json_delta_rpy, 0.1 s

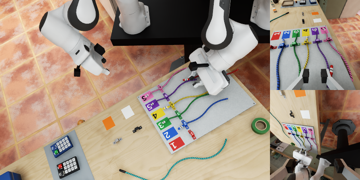R 517 -363 1019, 10 53 -84, -82 -44 -38, 80. L 514 -9 898, 36 -71 -61, -90 -44 -1, 24. Camera 1003 -4 1793, -43 -24 -87, -13 97 -21

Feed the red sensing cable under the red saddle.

{"left": {"position": {"x": -18.5, "y": 11.9, "z": -1.2}, "rotation": {"roll": -0.1, "pitch": -0.1, "yaw": -1.0}}}
